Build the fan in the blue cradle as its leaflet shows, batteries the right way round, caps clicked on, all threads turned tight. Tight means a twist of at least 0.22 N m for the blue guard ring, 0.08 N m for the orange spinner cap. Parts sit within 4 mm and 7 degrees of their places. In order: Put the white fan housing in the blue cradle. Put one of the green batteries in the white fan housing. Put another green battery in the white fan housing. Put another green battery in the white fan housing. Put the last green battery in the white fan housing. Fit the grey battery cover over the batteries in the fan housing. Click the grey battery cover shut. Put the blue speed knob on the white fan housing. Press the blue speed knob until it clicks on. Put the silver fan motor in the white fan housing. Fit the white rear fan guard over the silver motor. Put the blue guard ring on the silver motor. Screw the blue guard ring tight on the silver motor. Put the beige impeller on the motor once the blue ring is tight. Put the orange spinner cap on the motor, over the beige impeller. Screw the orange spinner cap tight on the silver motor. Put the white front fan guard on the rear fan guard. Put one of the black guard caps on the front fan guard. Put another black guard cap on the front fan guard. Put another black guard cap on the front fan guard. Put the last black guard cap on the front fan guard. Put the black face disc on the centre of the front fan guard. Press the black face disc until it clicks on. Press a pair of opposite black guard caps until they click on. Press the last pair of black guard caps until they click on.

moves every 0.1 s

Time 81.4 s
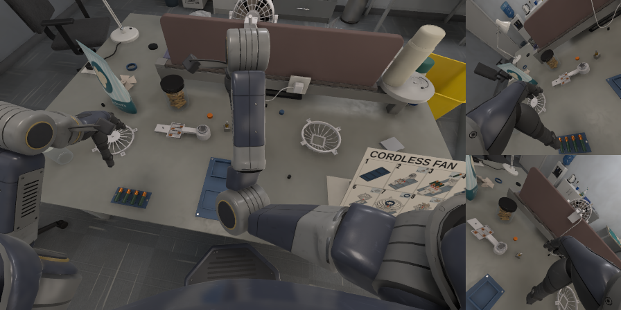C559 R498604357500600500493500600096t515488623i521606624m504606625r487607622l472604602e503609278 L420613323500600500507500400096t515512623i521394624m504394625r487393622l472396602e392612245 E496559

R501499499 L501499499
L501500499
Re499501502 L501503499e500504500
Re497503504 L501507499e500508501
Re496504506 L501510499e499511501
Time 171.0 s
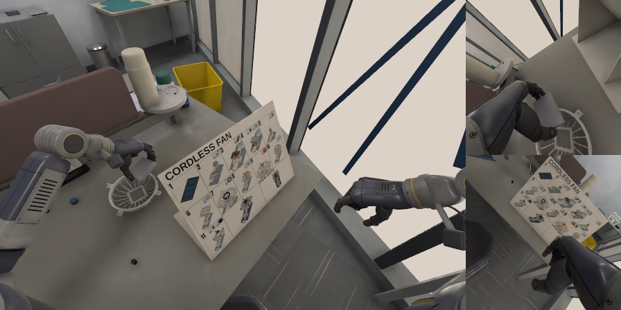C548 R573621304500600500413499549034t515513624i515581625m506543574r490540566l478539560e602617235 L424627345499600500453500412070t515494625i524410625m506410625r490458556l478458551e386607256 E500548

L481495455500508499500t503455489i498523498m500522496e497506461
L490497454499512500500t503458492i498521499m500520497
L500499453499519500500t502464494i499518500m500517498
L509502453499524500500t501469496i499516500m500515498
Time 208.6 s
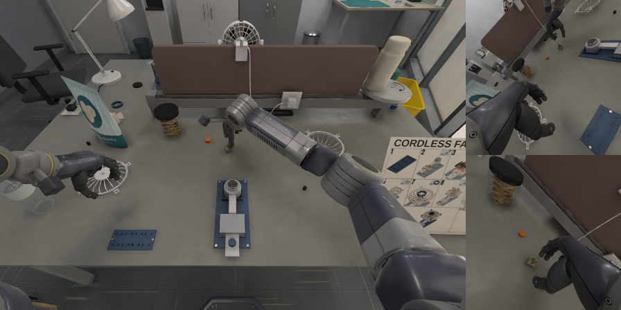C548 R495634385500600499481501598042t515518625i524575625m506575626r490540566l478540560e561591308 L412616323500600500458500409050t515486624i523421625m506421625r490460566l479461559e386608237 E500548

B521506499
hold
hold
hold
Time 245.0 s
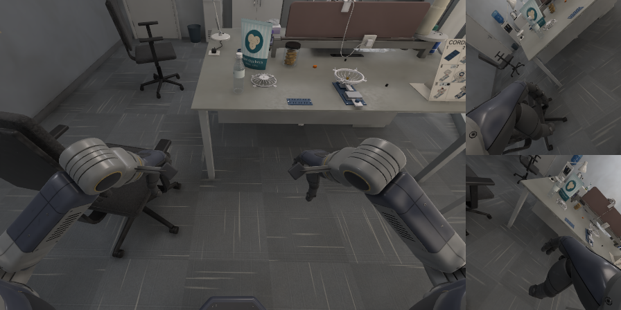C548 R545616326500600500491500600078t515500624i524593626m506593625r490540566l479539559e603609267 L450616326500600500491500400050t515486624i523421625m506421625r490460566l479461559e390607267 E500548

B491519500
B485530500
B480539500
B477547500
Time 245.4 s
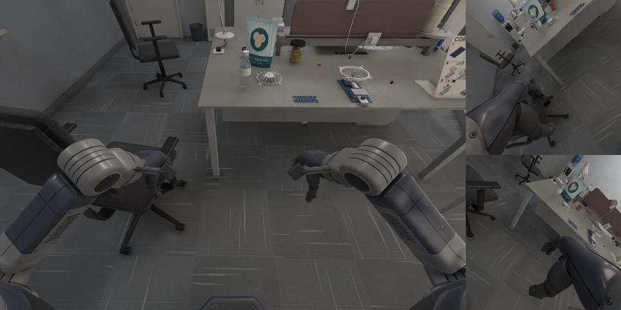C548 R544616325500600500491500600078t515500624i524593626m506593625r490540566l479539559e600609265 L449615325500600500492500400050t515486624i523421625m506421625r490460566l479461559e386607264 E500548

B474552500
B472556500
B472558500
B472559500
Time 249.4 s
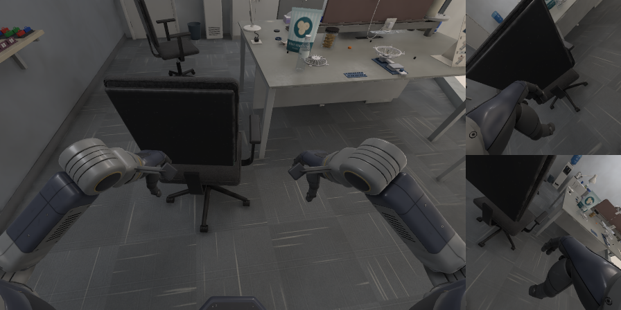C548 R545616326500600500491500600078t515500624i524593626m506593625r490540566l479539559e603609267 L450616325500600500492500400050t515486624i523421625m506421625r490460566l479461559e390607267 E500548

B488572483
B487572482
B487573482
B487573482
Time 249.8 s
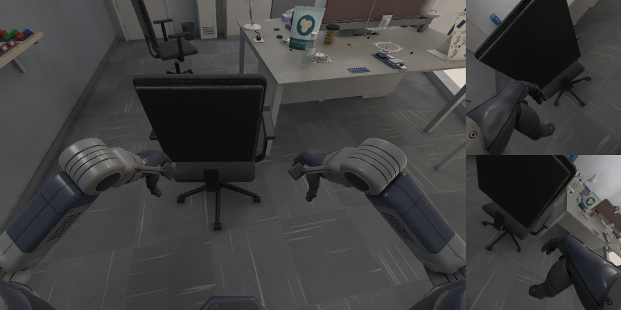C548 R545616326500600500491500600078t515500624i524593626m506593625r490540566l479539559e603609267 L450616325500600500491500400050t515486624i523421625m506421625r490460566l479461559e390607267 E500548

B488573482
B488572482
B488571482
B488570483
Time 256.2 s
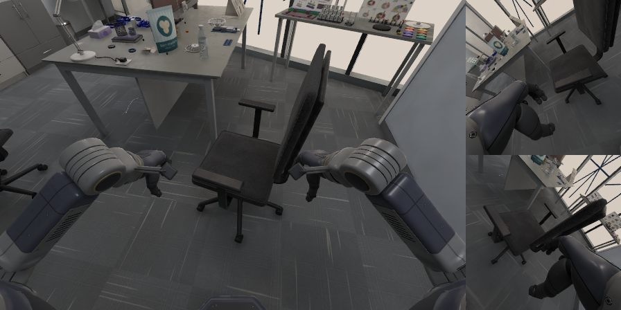C548 R545616326500600500491500600078t515500624i524593626m506593625r490540566l479539559e604609267 L450616325500600500491500400050t515486624i523421625m506421625r490460566l479461559e390607267 E500548

B516545469
B515542472
B513539475
B512535477
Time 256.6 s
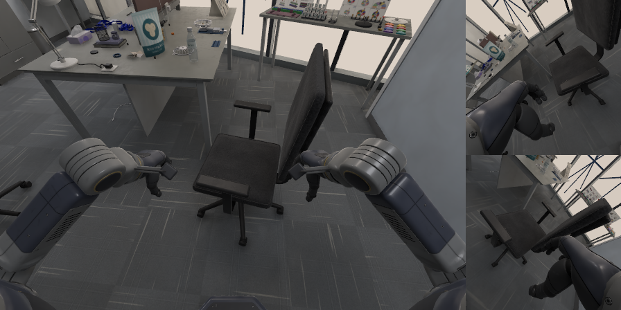C548 R545616326500600500491500600078t515500624i524593626m506593625r490540566l479539559e604609267 L450616325500600500491500400050t515486624i523421625m506421625r490460566l479461559e390607267 E500548

B511531479
B509527482
B507523485
B506519488
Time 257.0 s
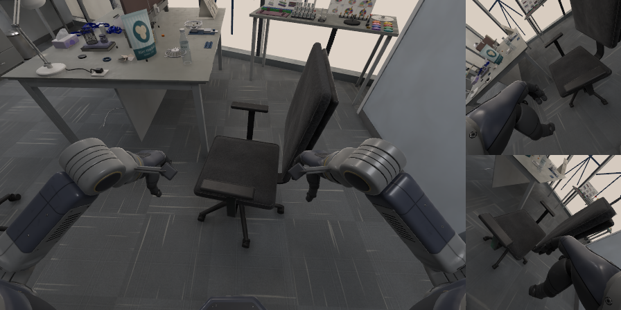C548 R545616326500600500491500600078t515500624i524593626m506593625r490540566l479539559e604609267 L450616325500600500491500400050t515486624i523421625m506421625r490460566l479461559e391607267 E500548

B505515490
B504510493
B502506496
hold
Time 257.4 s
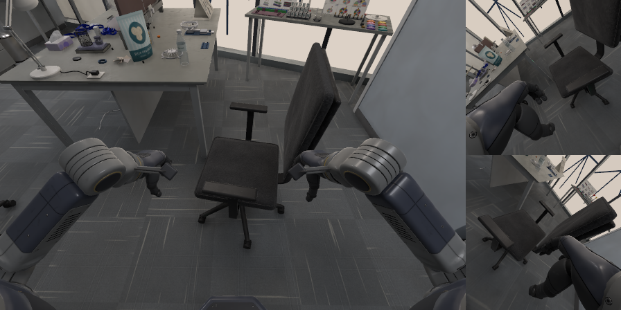C548 R545616326500600500491500600078t515500624i524593626m506593625r490540566l479539559e604609267 L450616325500600500491500400050t515486624i523421625m506421625r490460566l479461559e391607267 E500548

B501504500
B503510500
B506517500
B508524500
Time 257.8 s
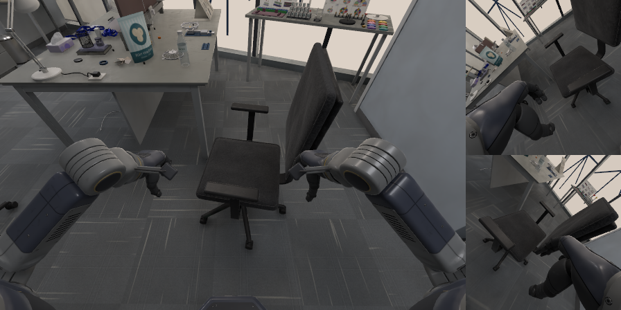C548 R545616326500600500491500600078t515500624i524593626m506593625r490540566l479539559e601609268 L450615326500600500492500400050t515486624i523421625m506421625r490460566l479461559e388607268 E500548

B510530500
B512536500
B514541500
B516546500
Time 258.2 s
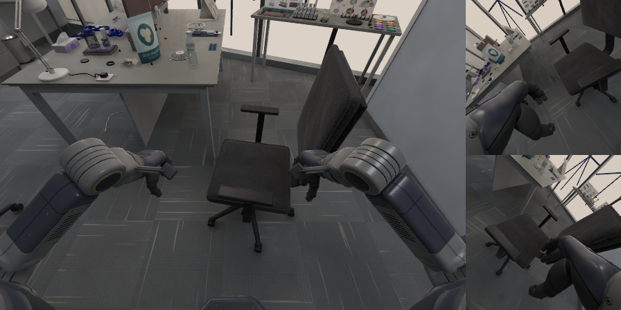C548 R545616326500600500491500600078t515500624i524593626m506593625r490540566l479539559e601609268 L450616326500600500492500400050t515486624i523421625m506421625r490460566l479461559e387607268 E500548

B517550500
B518555500
B520559500
B521562500
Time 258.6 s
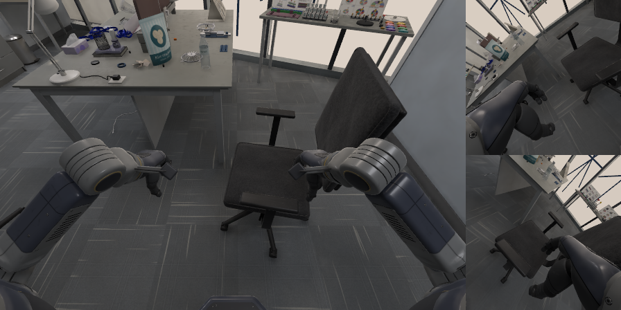C548 R545616326500600500491500600078t515500624i524593626m506593625r490540566l479539559e600609268 L450616325500600500492500400050t515486624i523421625m506421625r490460566l479461559e386607268 E500548

B522564500
B522566500
B523567500
B523568500
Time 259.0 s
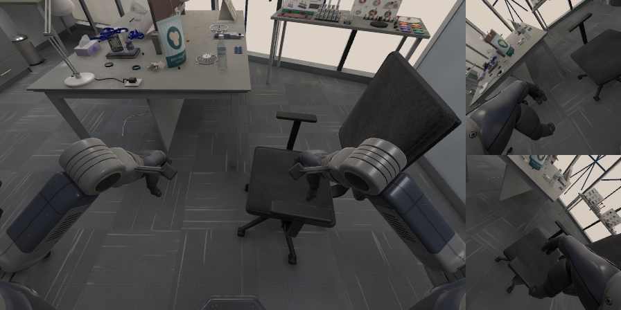C548 R545616326500600500491500600078t515500624i524593626m506593625r490540566l479539559e603609267 L450616325500600500492500400050t515486624i523421625m506421625r490460566l479461559e390607267 E500548

B523568500
B523568500
B523567500
B522565500
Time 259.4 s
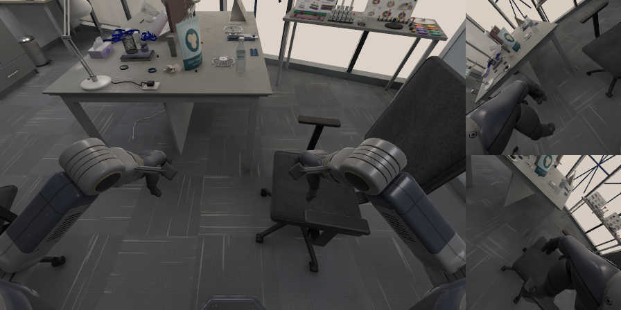C548 R545616326500600500491500600078t515500624i524593626m506593625r490540566l479539559e600609268 L450616325500600500491500400050t515486624i523421625m506421625r490460566l479461559e387607268 E500548

B521562500
B520559499
B519556499
B517552500
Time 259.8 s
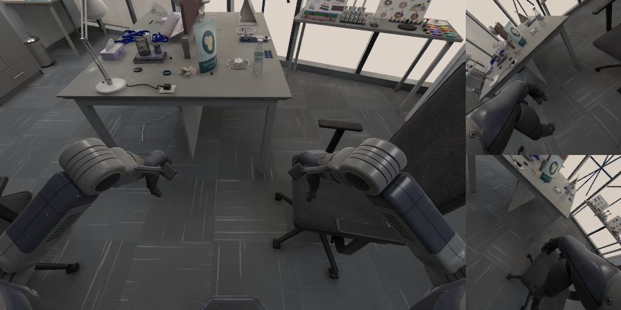C548 R545616326500600500491500600078t515500624i524593626m506593625r490540566l479539559e604609267 L450616325500600500491500400050t515486624i523421625m506421625r490460566l479461559e390607267 E500548

B516547501
B514542500
B513537500
B511531500
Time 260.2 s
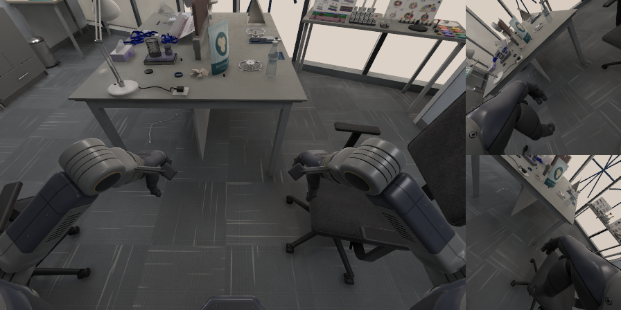C548 R545616326500600500491500600078t515500624i524593626m506593625r490540566l479539559e604609267 L450616325500600500491500400050t515486624i523421625m506421625r490460566l479461559e391607267 E500548

B508525500
B506519500
B504512500
B502506500
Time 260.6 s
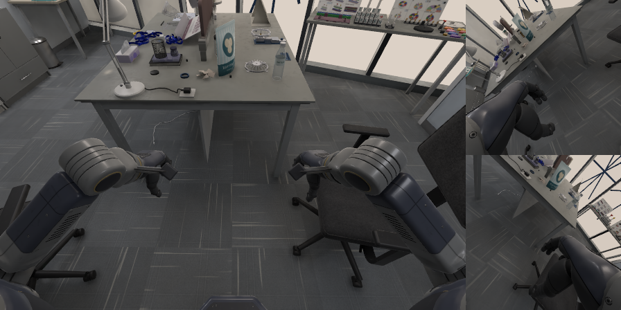C548 R546616326500600500491500600078t515500624i524593626m506593625r490540566l479539559e604609267 L450616325500600500491500400050t515486624i523421625m506421625r490460566l479461559e391607267 E500548

B503503500
B509504500
B518507500
B527511500
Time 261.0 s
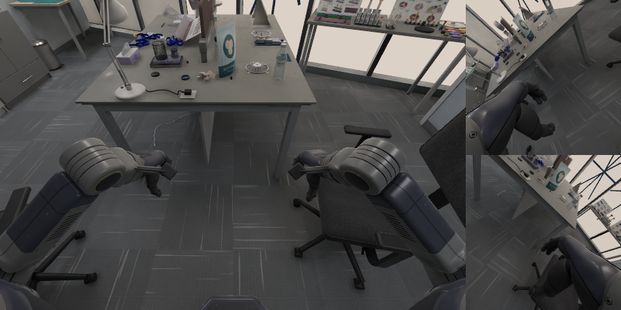C548 R545616327500600501491499600078t515500624i524593626m506593625r490540566l479539559e603609268 L450615326500600500492500400050t515486624i523421625m506421625r490460566l479461559e389607268 E500548

B534515500
B541518500
B547520500
B552522500
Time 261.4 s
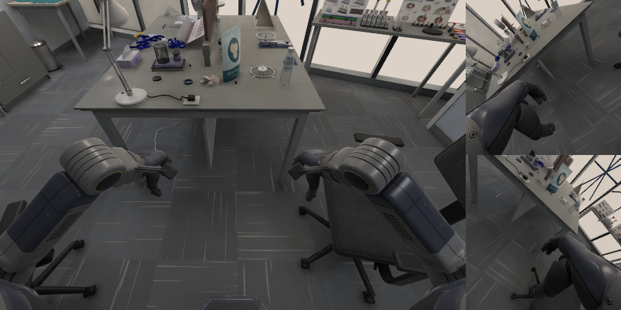C548 R545616326500600500491500600078t515500624i524593626m506593625r490540566l479539559e602609270 L450616326500600500492500400050t515486624i523421625m506421625r490460566l479461559e389607270 E500548

B556524500
B558526500
B560526500
B561526500
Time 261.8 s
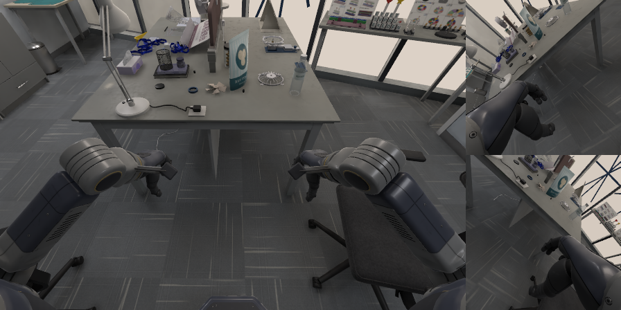C548 R545616326500600500491500600078t515500624i524593626m506593625r490540566l479539559e604609267 L450616326500600500491500400050t515486624i523421625m506421625r490460566l479461559e390607267 E500548

B560526500
B558525500
B555524500
B550522500
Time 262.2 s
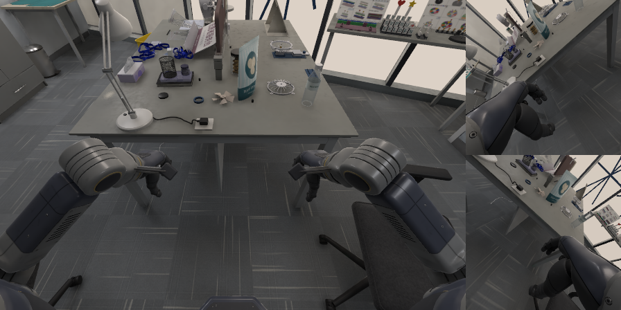C548 R545616326500600500491500600078t515500624i524593626m506593625r490540566l479539559e602609269 L450616325500600500491500400050t515486624i523421625m506421625r490460566l479461559e389607269 E500548

B544520500
B538517501
B532513500
B524510500
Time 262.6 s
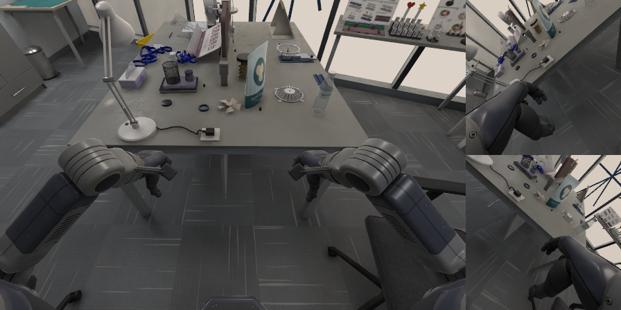C548 R545616325500600500491500600078t515500624i524593626m506593625r490540566l479539559e604609266 L450616325500600500491500400050t515486624i523421625m506421625r490460566l479461559e391607266 E500548

B515507500
B507503500
hold
hold
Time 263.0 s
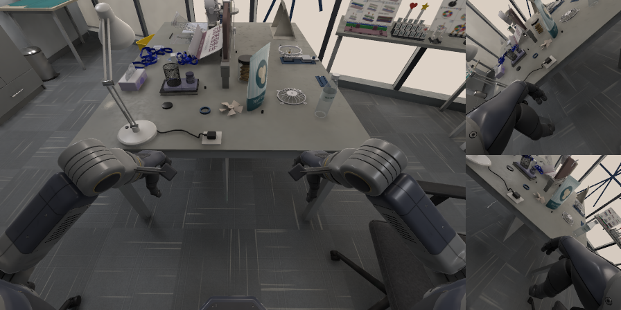C548 R545616325500600500491500600078t515500624i524593626m506593625r490540566l479539559e604609266 L450616325500600500491500400050t515486624i523421625m506421625r490460566l479461559e391607266 E500548

hold
hold
hold
hold
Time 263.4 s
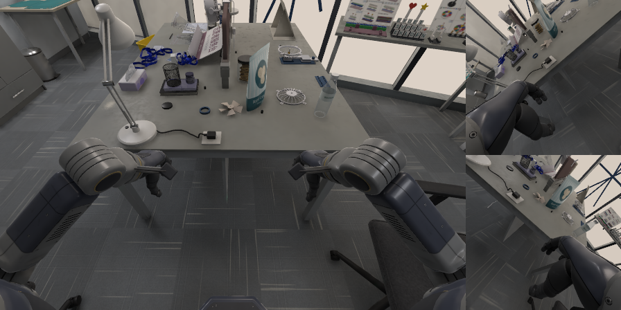C548 R545616326500600500491500600078t515500624i524593626m506593625r490540566l479539559e604609267 L450616325500600500492500400050t515486624i523421625m506421625r490460566l479461559e390607267 E500548

hold
R483500513500499500500 L488499499500514500500
R465500527500497500500 L476500498500528500500
R457500533500497500500 L470500487500533500500
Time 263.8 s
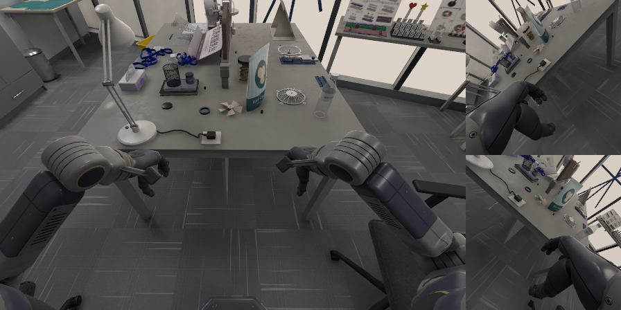C548 R537616332500600500489500599078t515500624i524593626m506593625r490540566l479539559e599607276 L445616325499600500471499404050t515486624i523421625m506421625r490460566l479461559e387607259 E500548

R458500533501497500500e477486542 L472499473500533499500
R459502531501497500500e475486537 L477500463501533499500
R460504531501497500500e472489532 L481504460501533500500
R460507531501497501500e471491528 L482509461500533500500
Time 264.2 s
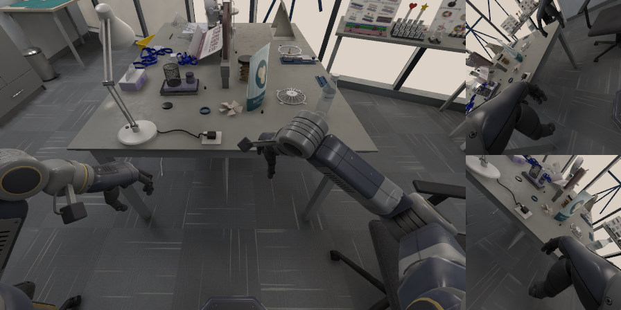C548 R520617346501600500484501599078t515500624i524593626m506593625r490540566l479539559e589601293 L435617311500600501429501429050t515486624i523421625m506421625r490460566l479461559e387610239 E500548

R460510532501497501500e470491525 L482513464499534500500
R461513532501497500500 L482514464499534500500
R462514531501497500500 L483513465499533500500
R462517529501498501500 L485512469499529501500e498494487
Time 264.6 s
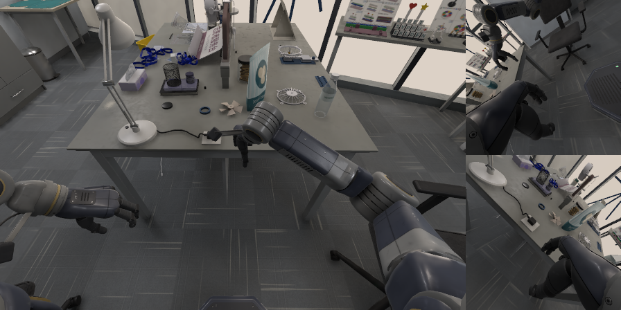C548 R504622358501600499480501598078t515500624i524593626m506593625r490540566l479539559e575597303 L428621298501600501406501466050t515486624i523421625m506421625r490460566l479461559e389611228 E500548

R463519529501498501500 L488510474499523501500e491484486
R464520530501497501500 L492507481499516501500e489483489
R465520529501497501500 L495504488499511500500e492488494
R470518525501498501500 L498501494e496493498
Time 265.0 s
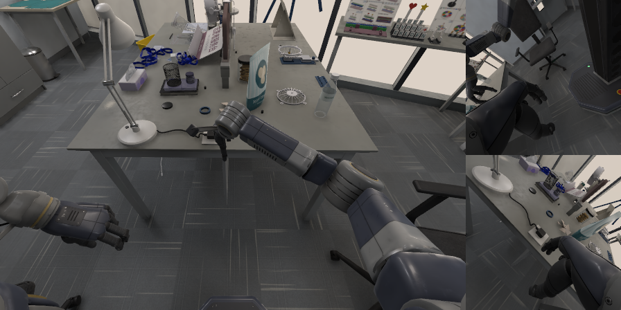C548 R486631373500600499476501597078t515500624i524593626m506593625r490540566l479539559e559595308 L423625288501600500400501498050t515486624i523421625m506421625r490460566l479461559e386605223 E500548

R476514520501498500500 L500500497
R483510514 L501500498500500501500
R490505509
R497502504501500501500 L501499499
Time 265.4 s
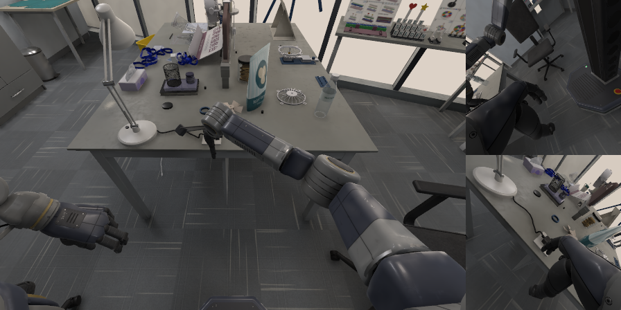C548 R477636379501600499474501597078t515500624i524593626m506593625r490540566l479539559e549592310 L423626287500600500400500500050t515486624i523421625m506421625r490460566l479461559e386605223 E500548

hold
hold
hold
hold
hold
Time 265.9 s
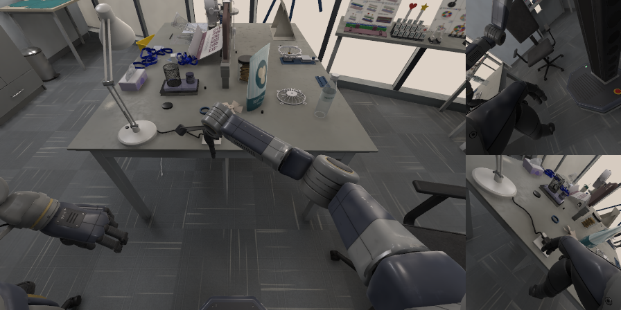C548 R477637380500600500474500597078t515500624i524593626m506593625r490540566l479539559e549593310 L423626288500600500400500500050t515486624i523421625m506421625r490460566l479461559e386605223 E500548

B502500500
B508501500
R501500500 B516503500
B525505500
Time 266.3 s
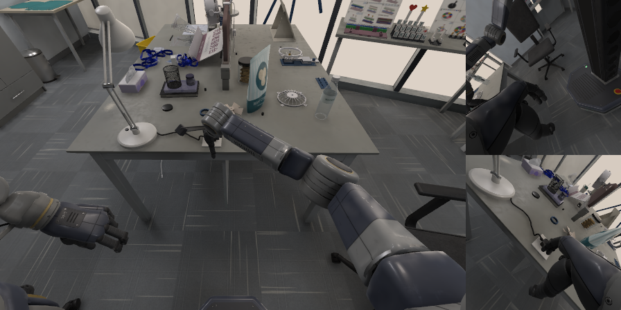C548 R477636381500600500474500597078t515500624i524593626m506593625r490540566l479539559e549593310 L423626288500600500400500499050t515486624i523421625m506421625r490460566l479461559e386605223 E500548

B534507500
R500500501 B541508499
B546509499
B551510499
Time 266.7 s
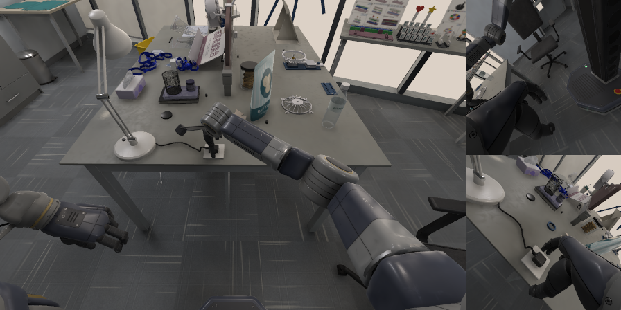C548 R477637381500600500474500597078t515500624i524593626m506593625r490540566l479539559e549592310 L423626288500600500400500499050t515486624i523421625m506421625r490460566l479461559e386605223 E500548

B555510500
B558511500
B559511500
B559511499
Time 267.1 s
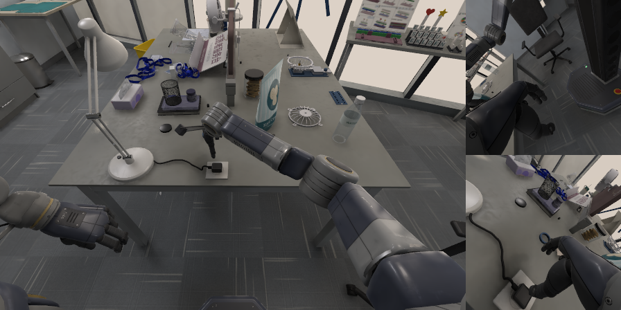C548 R477637380500600500474500597078t515500624i524593626m506593625r490540566l479539559e549592310 L423626288500600500400500499050t515486624i523421625m506421625r490460566l479461559e386605223 E500548

B557511499
B554511499
B551510500
B546508500
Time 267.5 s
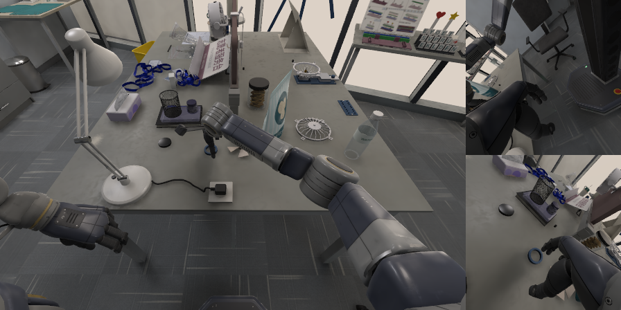C548 R477637380500600500474500597078t515500624i524593626m506593625r490540566l479539559e550593307 L423626287500600500400500499050t515486624i523421625m506421625r490460566l479461559e387605220 E500548

B539507499
B532506499
B524505500
B516503500
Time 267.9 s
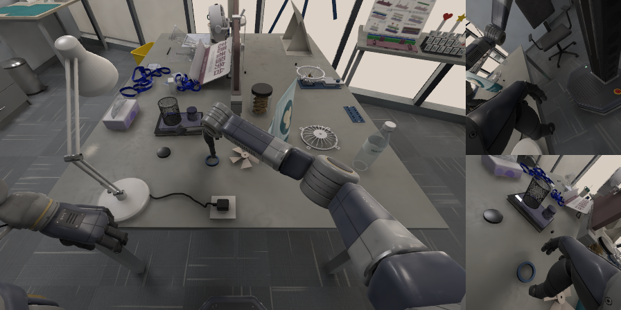C548 R477637380500600500474500597078t515500624i524593626m506593625r490540566l479539559e550592308 L423626287500600500400500499050t515486624i523421625m506421625r490460566l479461559e386605221 E500548

hold
hold
hold
hold
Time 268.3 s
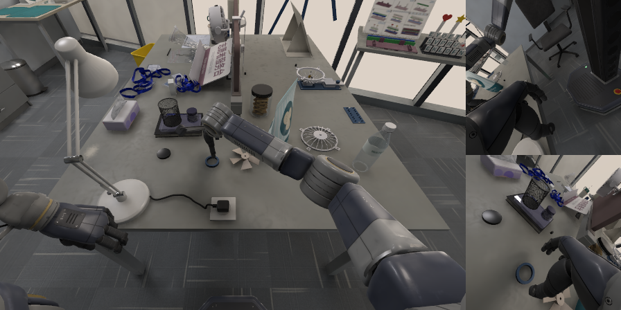C548 R477636380500600500474500597078t515500624i524593626m506593625r490540566l479539559e549593310 L423626287500600500400500499050t515486624i523421625m506421625r490460566l479461559e386605223 E500548

hold
hold
hold
hold
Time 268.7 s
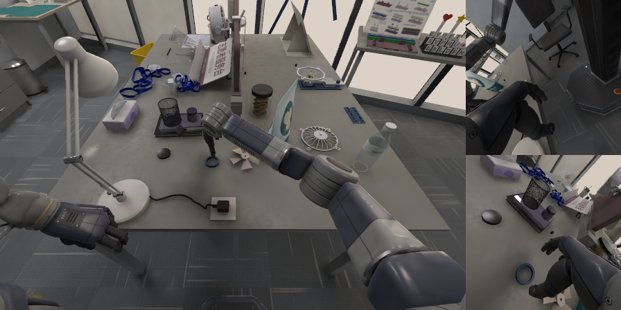C548 R477637380500600500474500597078t515500624i524593626m506593625r490540566l479539559e549592310 L423626288500600500400500499050t515486624i523421625m506421625r490460566l479461559e386605223 E500548

R501512497
R501527496
R501532496
R501528496
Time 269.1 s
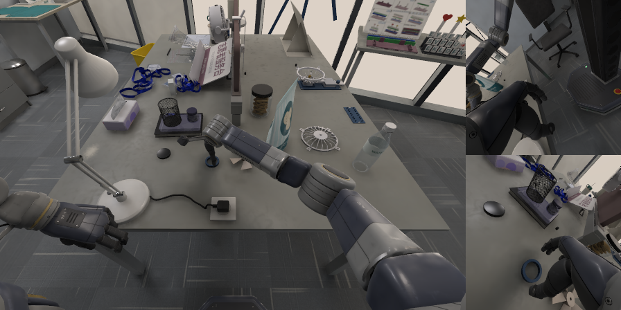C548 R477647379500600500474500597078t515500624i524593626m506593625r490540566l479539559e548597308 L423626288500600500400500499050t515486624i523421625m506421625r490460566l479461559e386605223 E500548

R501523497
R501517498
R501511499
R501507499
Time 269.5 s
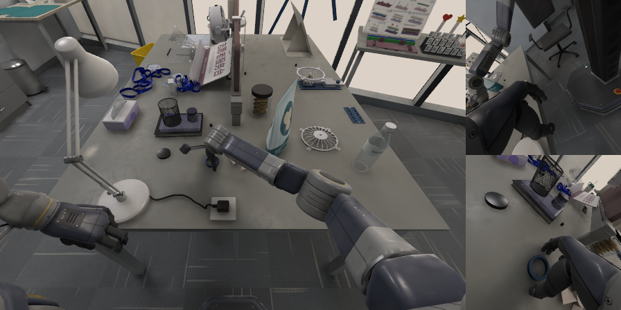C548 R477654379500600500474500597078t515500624i524593626m506593625r490540566l479539559e548600306 L423626288500600500400500499050t515486624i523421625m506421625r490460566l479461559e386605223 E500548

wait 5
R501499499
hold
hold
Rt500509500i500493500m500492500
Rt500513500i500489500m500488500
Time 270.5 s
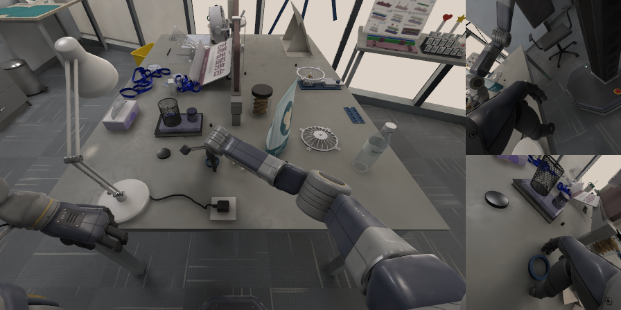C548 R477655379500600500474500597075t515501624i524592626m506592625r490540566l479539559e548600306 L423626288500600500400500499050t515486624i523421625m506421625r490460566l479461559e386605223 E500548

Rt500513500i500489500m500488500
Rt500511500i500490500m500490500
Rt500506500i500498500m500497500
Rt501515498i500494499m500493498r500500498l500500498
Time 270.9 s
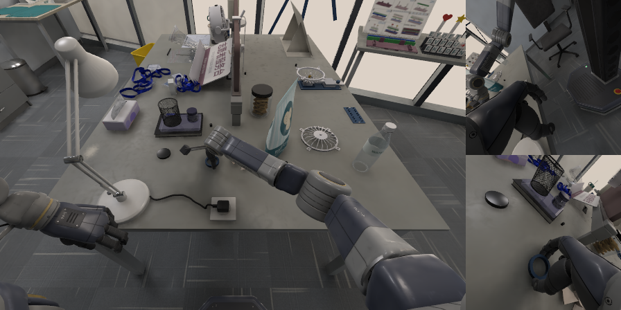C548 R477655379500600500474500597051t515514624i524580626m506580626r490540566l479539559e548600306 L423626288500600500400500499050t515486624i523421625m506421625r490460566l479461559e386605223 E500548

Rt502526495i499489498m500489497r500500497
Rt502527494i499487498m500487496l501500497
R502493498t502528493i499484497m500484496r500500497l501501497
R504482497r500500497e507494504
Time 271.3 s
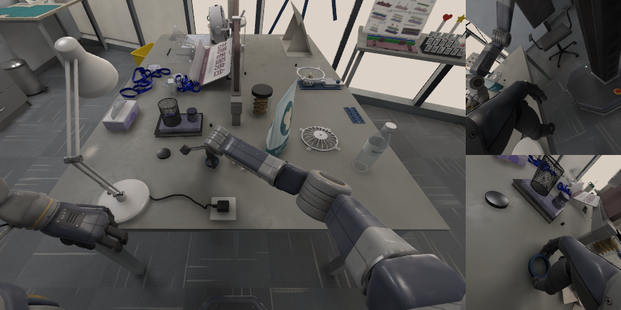C548 R477654378500600500474500597048t516517624i524579625m506579625r490540563l479539556e548600306 L423626288500600500400500499050t515486624i523421625m506421625r490460566l479461559e386605223 E500548

R511472494l500500498e517493504
R522465489500499500500t501526494i498486498m499486497r500500497l500500498e528496501
R531462484500498500500t501524495i498488498m499488497l500500498e535499497
R535461481500498500500t501521496i498490499m499490498r500501497l500501498e536499495
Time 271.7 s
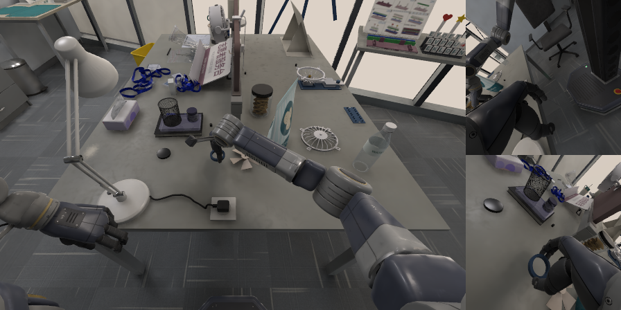C548 R485640374500600501473499596048t515516624i524579625m506578625r490540559l479540554e559598306 L423626288500600500400500500050t515486624i523421625m506421625r490460566l479461559e386605223 E500548

R536461480499498500500t501518497i499491499m500491498l500501498e535496495
R536461481499498500500t500516498i499492500m500492499r500501498
R536461481t500515498r500501498l500501499
R536460481499498500500l500501499
